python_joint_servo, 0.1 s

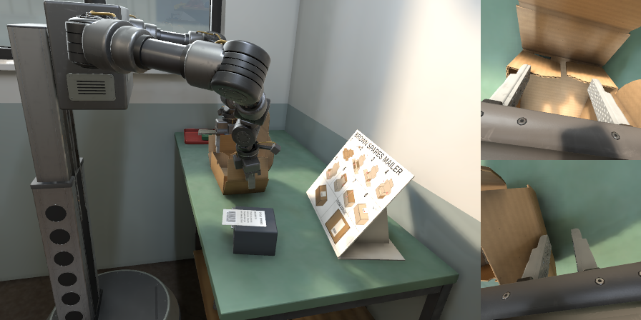R joints 88 41 -120 111 -40 -16 -27, 496 -210 931, 21 29 -93, 2 -96 -29, 29. L joints 86 9 -111 92 -69 -4 84, 486 77 932, 0 0 -100, 100 2 0, 80. Torso joints 855. Base. Camera 203 -1137 1407, 24 89 -38, 97 -24 6
right.servo_j([1.531, 0.711, -2.093, 1.929, -0.690, -0.275, -0.475])
right.gripper.move(0.029)
left.servo_j([1.504, 0.154, -1.938, 1.612, -1.198, -0.076, 1.472])
left.gripper.move(0.080)
torso.move(0.855)
base.move(0.000, 0.000, 0.000)

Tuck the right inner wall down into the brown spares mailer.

right.servo_j([1.530, 0.709, -2.092, 1.919, -0.689, -0.267, -0.478])
right.gripper.move(0.030)
left.servo_j([1.489, 0.150, -1.945, 1.587, -1.185, -0.078, 1.455])
